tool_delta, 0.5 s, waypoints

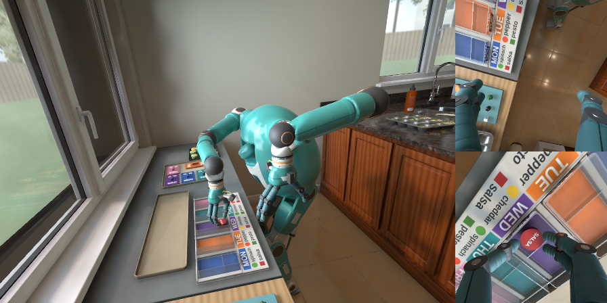R -81 559 751, 1 100 -2, -55 -1 -83, 37, tips 0 -28 145, 12 27 146, -12 26 146. L 137 412 583, 1 100 -1, 92 -1 39, 126, tips 0 83 141, 12 -82 142, -12 -82 142. Base. Camera 604, -3 34 94, 100 9 0

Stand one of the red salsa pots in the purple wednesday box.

R501500484500500500501t500500500i500500500m500500500 Lt500500501i500499500m500499500 B500500500
